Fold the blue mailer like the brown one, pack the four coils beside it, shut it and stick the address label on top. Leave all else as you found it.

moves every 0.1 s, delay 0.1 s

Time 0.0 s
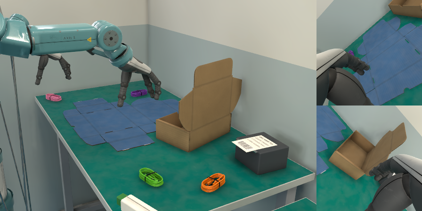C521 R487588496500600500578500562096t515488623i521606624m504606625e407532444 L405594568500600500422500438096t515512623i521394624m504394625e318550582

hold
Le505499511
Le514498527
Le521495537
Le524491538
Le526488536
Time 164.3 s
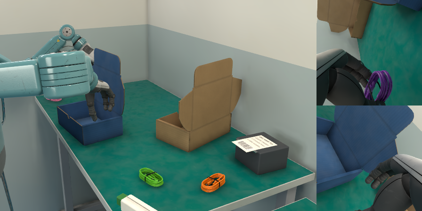C521 R455609523506599512543487589056t515511624i521582625m504582625e455550424 L435609650533585541423500564036t515482624i521433626m504429625e351606620

R502500508501502500500 L512499509500502499500 B494486511
R502500509500502500500 L512500510500502500500 B493485511
R503500509500502500500 L512500511501502500500 B493485511
R503500508500502500500 L512500510501502500500 B493485511
R502500509500503500500 L512500510500502500500 B494485511
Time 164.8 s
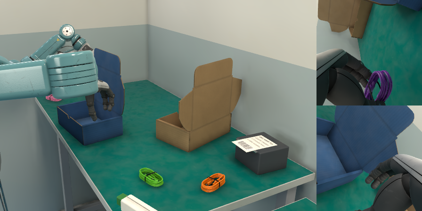C521 R455609523506599513543486589056t515511624i521582625m504582625e460550425 L434609650534585541423500564036t515482624i521433626m504429625e353601611

R502500510 L512500511500502500500 B494484511
R503500509500502500500 L512500511500502500500 B493484511
R502500508500502500500 L512499510500502500500 B493485510
R502500508500502500500 L511499509500502500500 B493486510
R502500509500502500500 L511500510500502500500 B494486510
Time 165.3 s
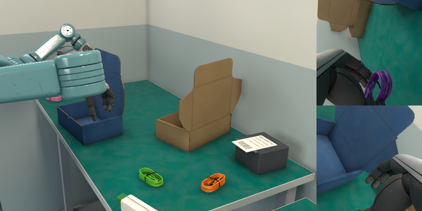C521 R454609523506599512543486589056t515511624i521582625m504582625e464550427 L434609650534585541423500564036t515482624i521433626m504429625e355595604

R502500508500502500500e500497510 L511500509501502500500 B494486510
R502500507500502500500 L511499509501502500500 B495487510
R502500507500502500500 L510500508500502500500 B495488509
R502500507500502500500 L509500508 B495489508
R502500506 L508500507500501500500 B495489508
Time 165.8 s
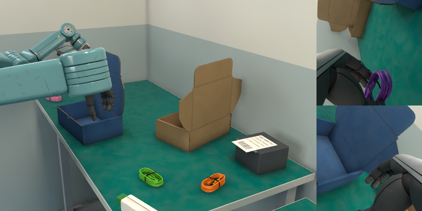C521 R454609524506599512543487589056t515511624i521582625m504582625e466549428 L434609651534585541423500564036t515482624i521433626m504429625e358589599

R501499505501501500500 L508499506 B495490507
R501500505501502500500 L507500506500501500500 B496491506
R501500505 L506500506500502500500 B497492506
R501500505 L505500505 B497494505
R501500503 L505500504 B497495504
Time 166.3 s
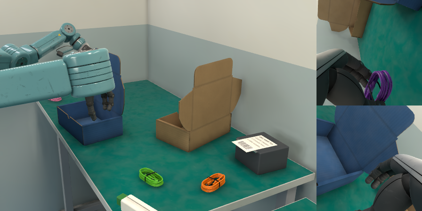C521 R454609524506599513543486589056t515511624i521582625m504582625e467550429 L434609651534585540423500564036t515482624i521433626m504429625e361579593

R500500502500501500500 L503500503 B498496503
R501500502 L502500502 B499497502
B499498501
L501500501500501500500
hold
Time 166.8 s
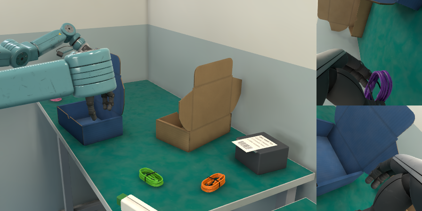C521 R454609524506599513543486589056t515511624i521582625m504582625e468550429 L434609651533585541422500563036t515482624i521433626m504429625e362577591

hold
hold
hold
hold
R501500498 L491498494500499500500
R501500496 L482497488
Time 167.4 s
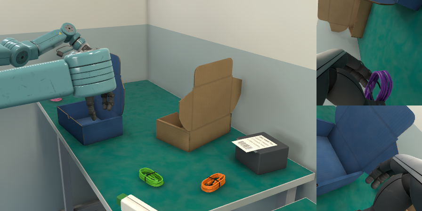C521 R454609524506599513543486589056t515511624i521582625m504582625e467550428 L434609650534585541423500564036t515482624i521433626m504429625e361579591

R501500495 L477497485501498500500t501484497m501504499
R501500495 L476495483500498499500t501482496i499513496m501505498
L469494478500498499500t501480496i499515496m501506498
L461493472500497499500t501479496m500506498e457531496
L456492469501497500500e454528493
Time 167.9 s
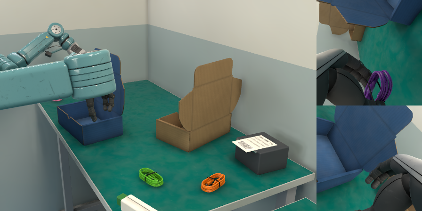C521 R455609522506599513543486589056t515511624i521582625m504582625e468550426 L419606641533584543420500561036t515481624i521433626m505430625e341597591

L456492469501497500500e455521492
L457491469500497500500e457517490
L457492468500497499500e461516488
L462494465500496499500e466517484
L472497460500496500500e475518482
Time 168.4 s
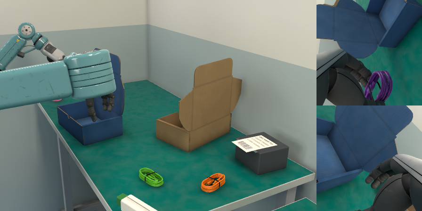C521 R454609522505599513543486589056t515511624i521582625m504582625e468550426 L396602624531583547417500555035t515481624i521433626m505430625e319607584

L495503457500496500500
L517510457501496500500
L532513460501496500500
L538513464500496499500t502482496i500513496m500505498
L540513466500497499500t502484497i500512497m500504499
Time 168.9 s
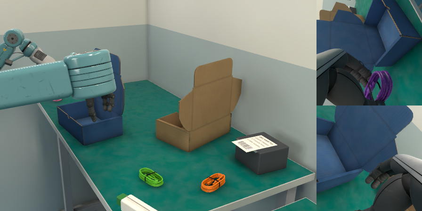C521 R455609522506599513543486589056t515511624i521582625m504582625e468550426 L399605604527582550413499549035t515481624i521433626m505430625e319614579

L540514465500497499500t502482496i500513496m500505498
L540514465501497499500t502480496i499515496
L540514465501497499500t502479495m500506498
L540513465501497499500
L537513468500497499500
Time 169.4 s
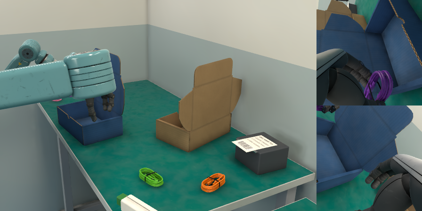C521 R454609522506599513543486589056t515511624i521582625m504582625e468550426 L422613584525581553410499543035t515481624i521433626m504430624e339620572

L523508480
L508503492
L500500499t501482497i500514496m500505499
Lt501485497i500512496m500504499
Li500512497
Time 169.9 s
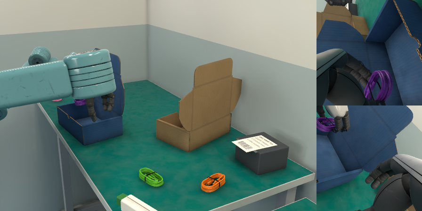C521 R454609522506599513543486589056t515511624i521582625m504582625e468550426 L430616577524581554409500541036t515481624i521433626m504430625e345622569

hold
L500507501
L500519500
L500529500
L500531500
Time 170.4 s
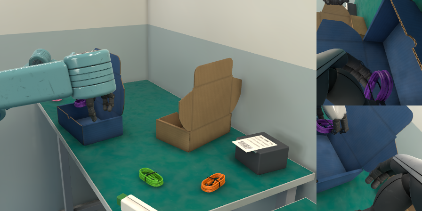C521 R454609522506599513543486589056t515511624i521582625m504582625e468550426 L430621577524581553409500541036t515482624i521433626m504430625e341624567

L500532500
L500534499
L500530500
L500520500
L499511500
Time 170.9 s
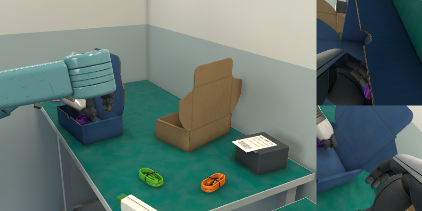C521 R454609522506599513543486589056t515511624i521582625m504582625e468550426 L430637577524581553409500541036t515482624i521433626m504430625e334628561

hold
L500502500t501484497
Lt501482496i499513496
Lt501480496i499515496m500505499
R508501493498503499500t500497500i500503500m500504500 Lt501490498i500507498m500503499
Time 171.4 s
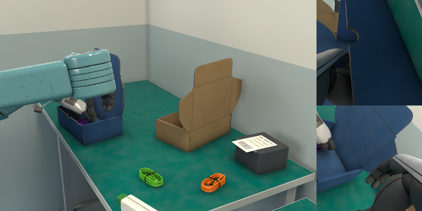C521 R454609522506599513543486589056t515511624i521582625m504582625e468550426 L430639577525581553409501541036t515482624i521433626m504430625e333629561

R520503479495508498500 Lt501500500i501500500m500499500
R530505469494512497500 Lt500501500i501499500
R533505466493513497500e499496479 Lt500501500i500498500m500498500
R533505466493513497500e498494481 L499496500t500501500i500497500m500497500
R532505467493513497500 L499487500t500502500i500496500m500497500e505496508
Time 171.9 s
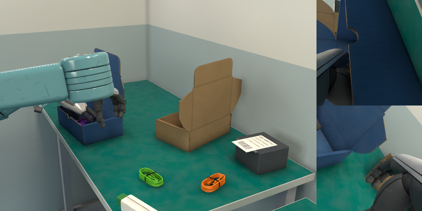C521 R465611510510599504556491583061t515509624i521585625m504586625e468549419 L430639577525581553409501541039t515484624i521432626m504429625e333629561

R532506467493514497500 L500472501t500507500i500488499m500492500
R532505466493514497500 L501457500t500510500i500484499m500488500
R532505466492513497500 L499451502500500498500t500507500i500488500
R533505467492513497500 L495453504498499495500t500502500
R532506467493513497500e498500489 L490462508496497491500i500499500
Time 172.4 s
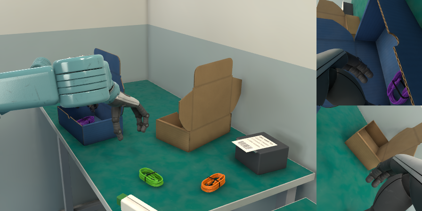C521 R483613492514598488574497567061t515509624i521585625m504586625e467549410 L430623577525581554409501541062t515493624i521416625m504416625e340625566

R532506466493513497500e498499490 L487472512495496486500e483501502
R525503474494510497500e498498492 L485480514495495483500
R512501487497505498500 L483484514494495483500
L483487514494495483500
L484489515494495483500
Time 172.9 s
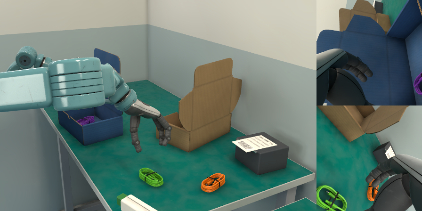C521 R496615477515596475585500553061t515509624i521585625m504586625e466549405 L423608583541577549410527533063t515492624i521415625m504415625e332625566

R500500501 L484490515495495483500
L484492514495495483500
L484495514495495483500
L484498514494495483500
L483501515494496483500
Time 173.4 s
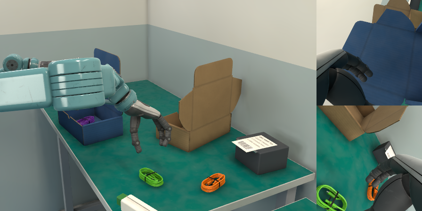C521 R496615477516596475585500552061t515509624i521585625m504586625e466549405 L416602590560566545421557521063t515492624i521415625m504415625e319631554

L483504515494496483500e478505477
L484506515495495483500e477503479
L484508515495495483500
L483509514495495483500
L483511515494495483500e480496486
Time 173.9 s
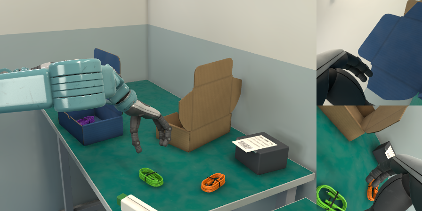C521 R497615477516596475585500553061t515509624i521585625m504586625e466549405 L407604598575549545442581509063t515492624i521415625m504415625e307632542

L483513516493495483500e498504478
L483513516493495483500e521513466
L487509511496496486500e529513468
Le518506483
L499500501
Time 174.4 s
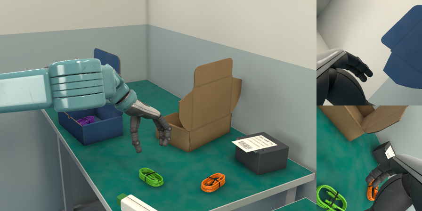C521 R496615477516596475585500553061t515509624i521585625m504586625e466549405 L398609606583530547469595495063t515492624i521415625m504415625e310636528

L500500500500500500500
hold
L501500500
hold
L500497504500499499500e499500504
